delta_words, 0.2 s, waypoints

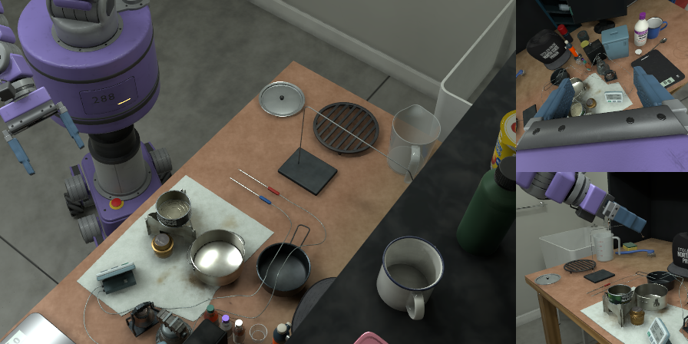R -372 1052 800, 50 54 -68, -84 12 -53, 94. Base. Camera 2306, 1 81 59, 100 -2 0

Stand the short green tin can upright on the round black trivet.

R right 1 up 1 away 2 tipaway 0 B489490542
